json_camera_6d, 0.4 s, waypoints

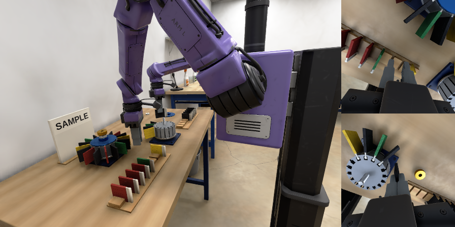R -61 -18 926, 8 96 29, -32 -25 92, 5. L -127 104 645, 7 95 29, 1 -29 96, 19. Base. Camera 1231, -7 -95 -29
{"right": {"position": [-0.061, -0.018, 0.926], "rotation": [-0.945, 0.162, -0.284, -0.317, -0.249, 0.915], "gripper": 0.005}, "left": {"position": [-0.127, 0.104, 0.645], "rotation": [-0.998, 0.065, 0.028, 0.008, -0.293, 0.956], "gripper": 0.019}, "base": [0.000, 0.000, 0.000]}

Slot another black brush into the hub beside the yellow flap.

{"right": {"position": [-0.093, 0.033, 0.792], "rotation": [-0.684, 0.261, -0.681, -0.726, -0.147, 0.672], "gripper": 0.000}, "left": {"position": [-0.139, 0.160, 0.501], "rotation": [-0.934, -0.030, 0.357, 0.350, -0.292, 0.890], "gripper": 0.019}, "base": [0.000, 0.000, 0.000]}
